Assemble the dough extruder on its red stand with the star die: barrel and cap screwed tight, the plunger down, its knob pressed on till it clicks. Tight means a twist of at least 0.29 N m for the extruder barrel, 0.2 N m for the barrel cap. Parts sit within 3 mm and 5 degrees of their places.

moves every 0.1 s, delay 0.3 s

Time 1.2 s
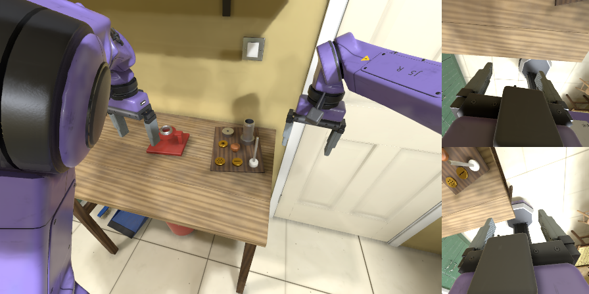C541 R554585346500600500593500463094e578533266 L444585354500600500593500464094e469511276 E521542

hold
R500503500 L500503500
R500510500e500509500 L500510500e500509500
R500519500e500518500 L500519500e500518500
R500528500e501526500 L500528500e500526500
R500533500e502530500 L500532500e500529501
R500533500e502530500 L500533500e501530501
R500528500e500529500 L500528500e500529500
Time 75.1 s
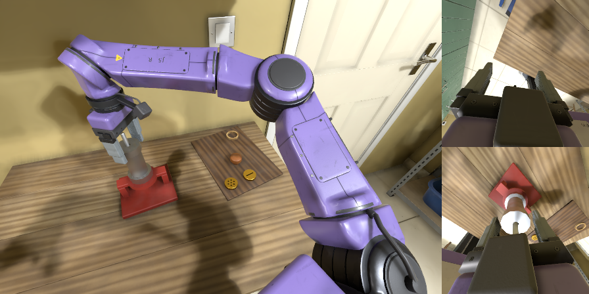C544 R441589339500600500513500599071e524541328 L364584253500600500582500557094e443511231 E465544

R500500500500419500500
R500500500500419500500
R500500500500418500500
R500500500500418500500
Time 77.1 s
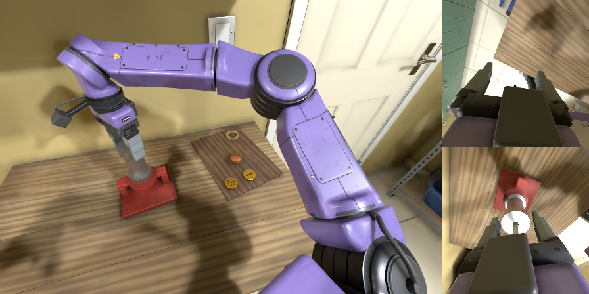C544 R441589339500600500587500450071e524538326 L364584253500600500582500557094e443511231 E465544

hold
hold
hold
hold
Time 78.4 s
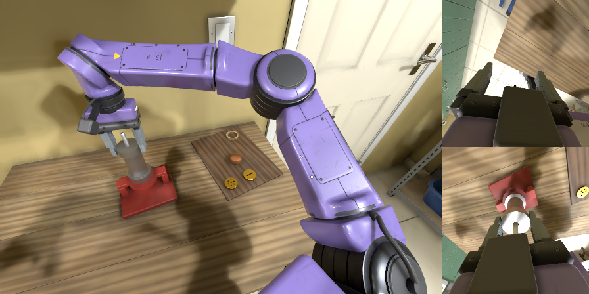C544 R441589339500600499598500518057e524538326 L364584253500600500582500557094e443511231 E465544

R500500500500581500500
R500500500500582500500
R500500500500583500500
R500500500500583500500
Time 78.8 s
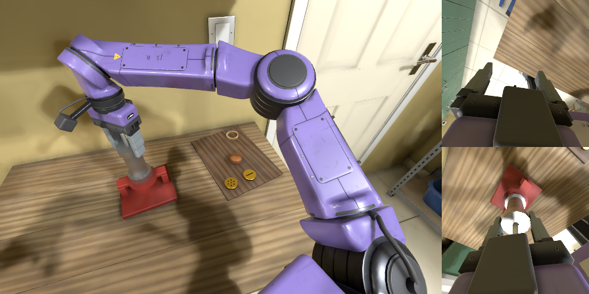C544 R441589339500600500593500462057e524539326 L364584253500600500582500557094e443511231 E465544

R500500500500583500500
R500500500500583500500
R500500500500582500500
R500500500500582500500
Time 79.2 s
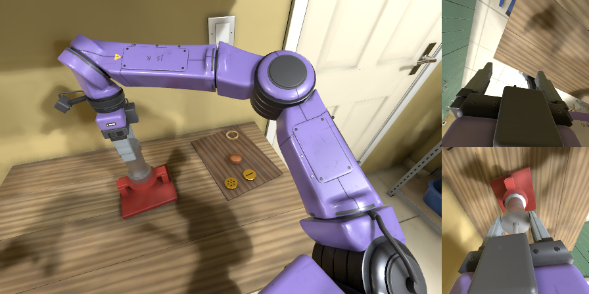C544 R441589339500600500519500402057e524539327 L364584253500600500582500557094e443511231 E465544

R500500500500583500500
R500500500500583500500
R500500500500583500500
R500500500500583500500
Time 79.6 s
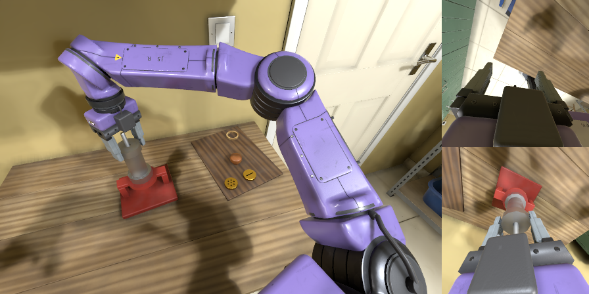C544 R441589339500600500437500423057e524539327 L364584253500600500582500557094e443511231 E465544

R500500500500583500500
R500500500500583500500
R500500500500583500500
R500500500500582500500
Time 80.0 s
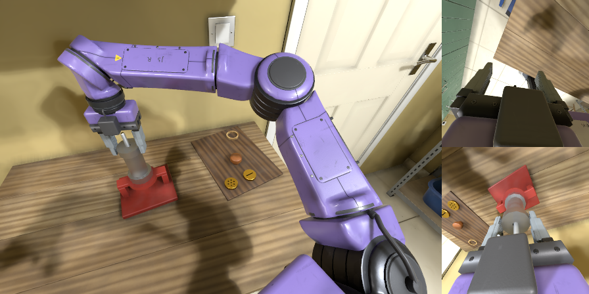C544 R441589339500600500401500489057e524540327 L364584253500600500582500557094e443511231 E465544

R500501500500582500500e500500499
R500501500500582500500
R500501500500583500500
R500501500500579500500
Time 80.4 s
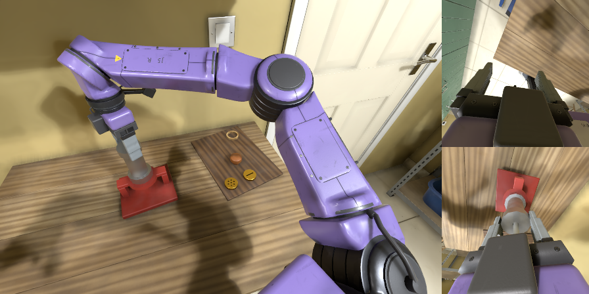C544 R441589339500600500437500577057e524541328 L364584253500600500582500557094e443511231 E465544

R500500500500559500500
hold
hold
hold
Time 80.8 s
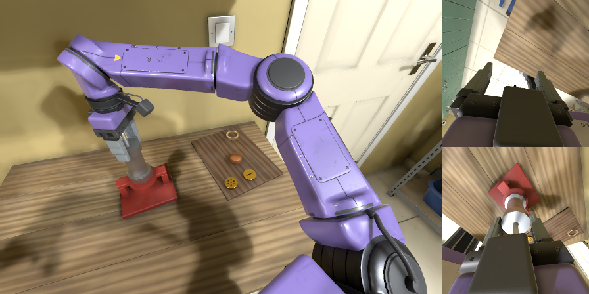C544 R441589339500600500518500598057e524540327 L364583253500600500582500557094e443511231 E465544

hold
hold
R500500500500500500514
hold
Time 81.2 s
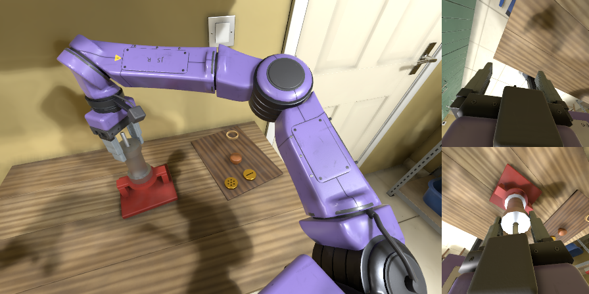C544 R441589339500600500537500593057e524541328 L364583253500600500582500557094e443510231 E465544

hold
hold
R500500500500496500500
R500500500500476500500
R500500499500453500500
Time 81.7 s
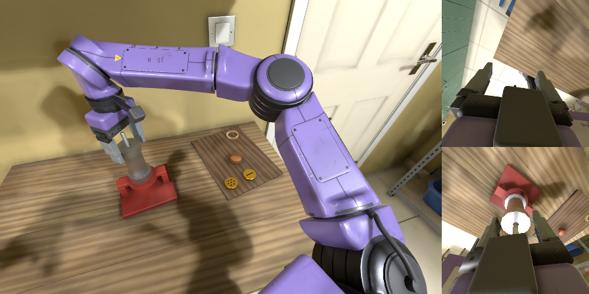C544 R441589339500600500537500593071e524541328 L364583253500600500582500557094e443510231 E465544

R500500499500433500500
R501500499500424500500
R501500500500420500500
R501500500500419500500
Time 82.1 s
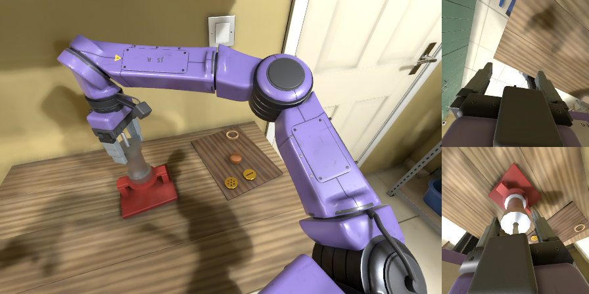C544 R441589339500600500510500599071e524541327 L364584253500600500582500557094e443510231 E465544

R500500500500419500500
R500500500500418500500
R500499500500418500500
R500499500500418500500
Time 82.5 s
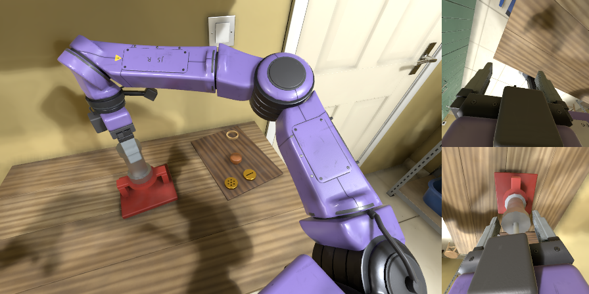C544 R441589339500600500441500580071e524540327 L364583253500600500582500557094e443510231 E465544

R500499500500419500500
R500500500500419500500
R500500500500419500500
R500500500500418500500
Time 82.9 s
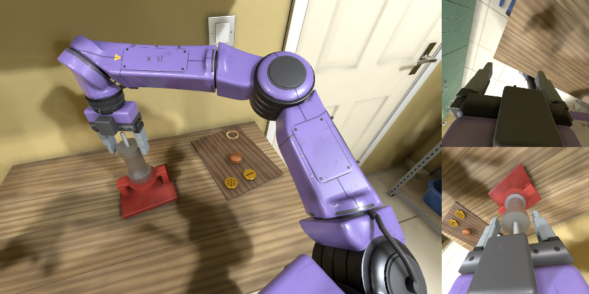C544 R441589339500600500400500495071e524539327 L364584253500600500582500557094e443510231 E465544

R500500500500418500500
R500500500500418500500
R500500500500418500500
R500500500500419500500
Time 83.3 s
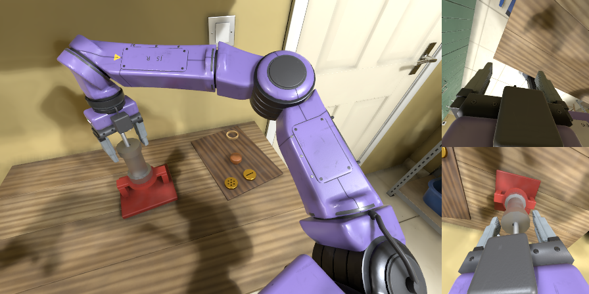C544 R441589339500600500431500428071e524539327 L364584253500600500582500557094e443510231 E465544

R500500500500419500500
R500500500500419500500
R500500500500418500500
R500500500500418500500
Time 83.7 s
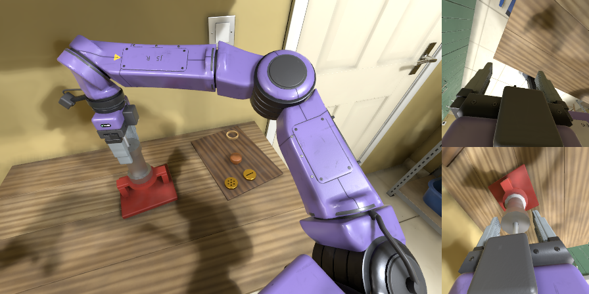C544 R441589339500600500522500402071e524539326 L364583253500600500582500557094e443510231 E465544

R501500500500418500500
R501500500500422500500
R500499500500443500500
R500499500500466500500
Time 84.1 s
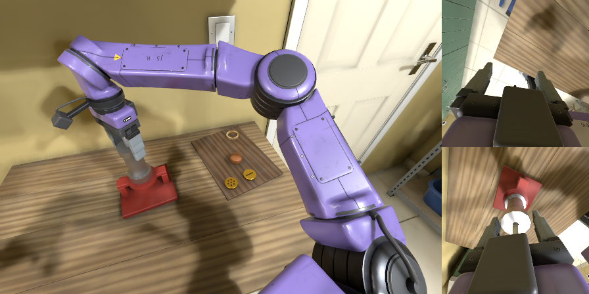C544 R441589339500600500589500454071e524539326 L364583253500600500582500557094e443510231 E465544

hold
hold
hold
hold
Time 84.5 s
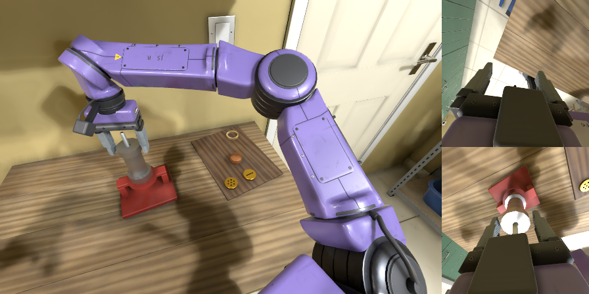C544 R441589339499600500599501510071e524538326 L364583253500600500582500557094e443510231 E465544

R500500500500500500460
R500500500500500500460
R500500499500500499460
R500500500500501500490
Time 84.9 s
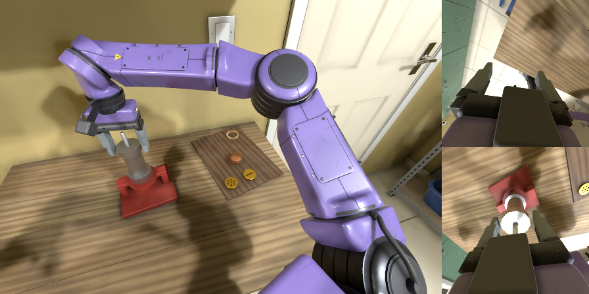C544 R441589339500600500599500515070e524538326 L364583253500600500582500557094e443510231 E465544

R500500500500504500490
R500500499500523500490
R500500499500544499500
R500501499500562499500
R500501499500571500500
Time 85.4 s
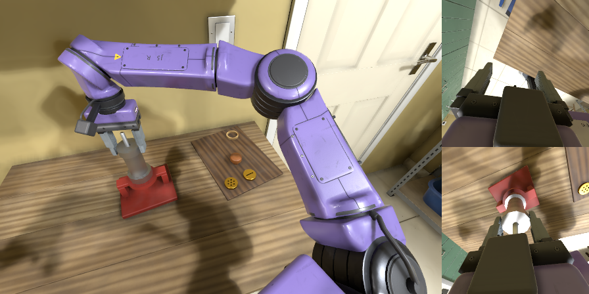C544 R441589339500600500599500514056e524538326 L364583253500600500582500557094e443510231 E465544

R500501499499574500500
R500501499499575500500
R500501499499576500500
R500501499500576500500
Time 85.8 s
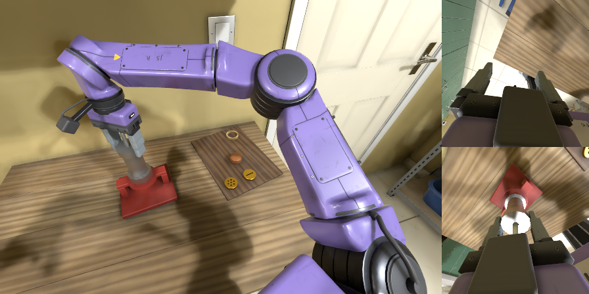C544 R441589339500600500595500470056e524538326 L364583253500600500582500557094e443510231 E465544

R500501499500576500500
R500501499500576500500
R500501499499576500500
R500501499499576500500
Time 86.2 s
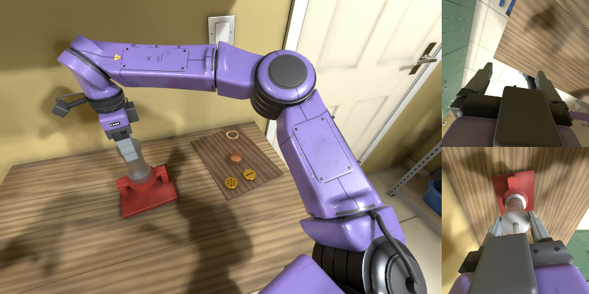C544 R441589339500600500535500406056e524539326 L364583253500600500582500557094e443510231 E465544

R500501499500575500500
R500501499500575500500
R500501499500575500500
R500501500500576500500
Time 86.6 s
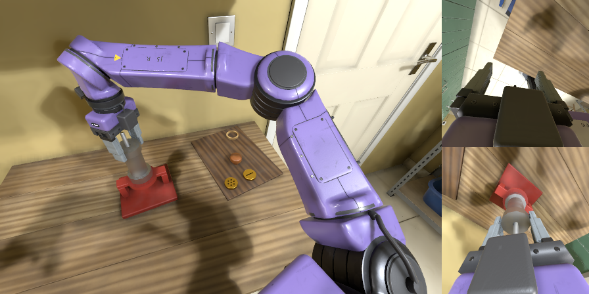C544 R441589339500600500457500410056e524539327 L364583253500600500582500557094e443510231 E465544

R500501500500576500500
R500501500500576500500
R500501500500576500500
R500501500500576500500
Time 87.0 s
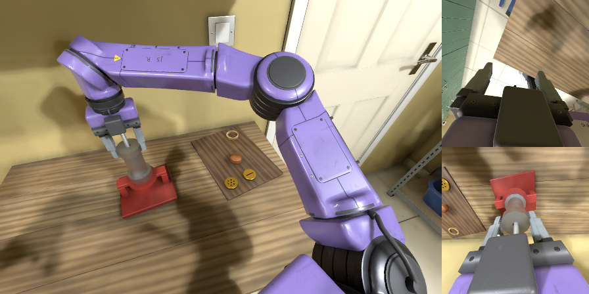C544 R441589339500600500409500459056e524540327 L364583253500600500582500557094e443510230 E465544

R500501500500576500500
R500501500500573500500
R500501500500559500500
R500501500500542500500e501498499
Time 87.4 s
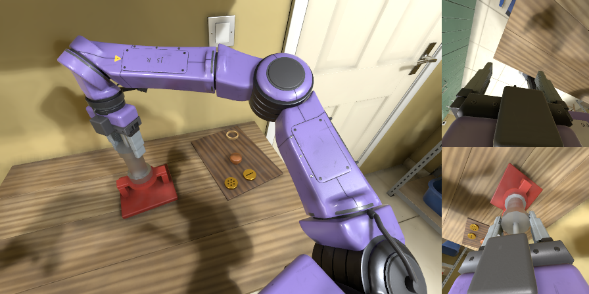C544 R441589339500600500412500547056e524540327 L364583253500600500582500557094e443510231 E465544

R500501500500529500500
R500501500500522500500
R500501500500520500500
R500501500500519500500
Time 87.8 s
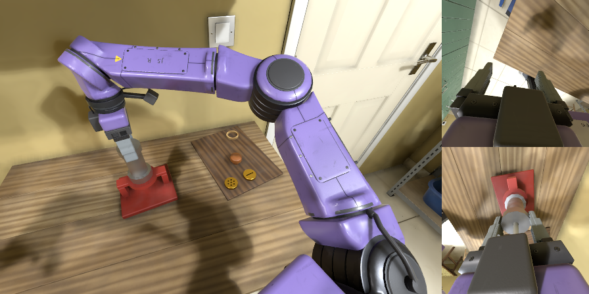C544 R441590339500600500457500590056e524541328 L364583253500600500582500557094e443510231 E465544

R500501500500519500500
R500501500500519500500
R500501500500516500500
R500501500500512500500
